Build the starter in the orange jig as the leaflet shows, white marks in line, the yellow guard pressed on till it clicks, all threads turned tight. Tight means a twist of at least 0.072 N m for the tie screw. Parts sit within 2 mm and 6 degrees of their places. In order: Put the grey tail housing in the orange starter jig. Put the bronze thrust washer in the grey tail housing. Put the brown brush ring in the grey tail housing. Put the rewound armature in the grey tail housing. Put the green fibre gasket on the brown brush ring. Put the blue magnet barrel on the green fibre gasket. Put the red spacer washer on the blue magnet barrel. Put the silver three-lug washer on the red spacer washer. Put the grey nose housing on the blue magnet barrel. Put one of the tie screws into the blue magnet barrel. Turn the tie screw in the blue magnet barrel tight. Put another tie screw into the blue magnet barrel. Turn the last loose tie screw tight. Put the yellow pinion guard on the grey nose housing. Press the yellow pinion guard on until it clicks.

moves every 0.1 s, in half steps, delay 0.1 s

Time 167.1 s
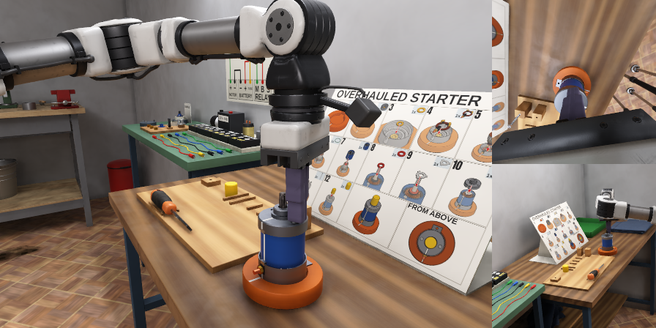C515 R518547351501600500450500413000e447488407

hold
hold
hold
R500534500499512502500
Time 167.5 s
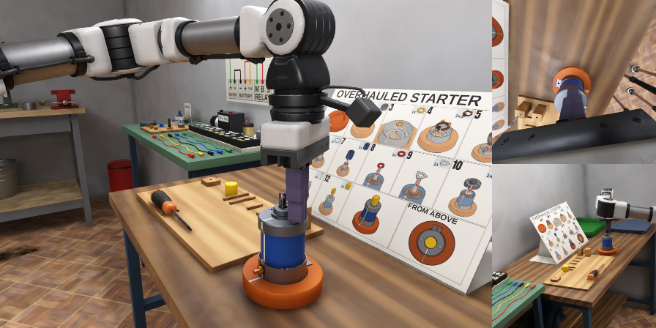C515 R518547351501600500450500413000e447488407

R500534500499524502500
R500534500499530502500
R500534500500530503500
R500534500502532501500
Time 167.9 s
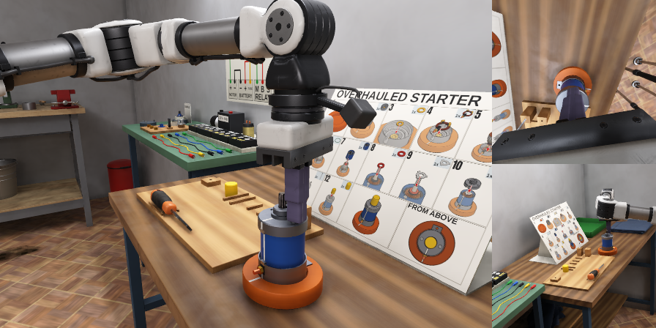C515 R518547351500600500434500425000e448488407

R500534500500530500500
R500534500499524502500
R499534502499516502500
R500534500499512502500
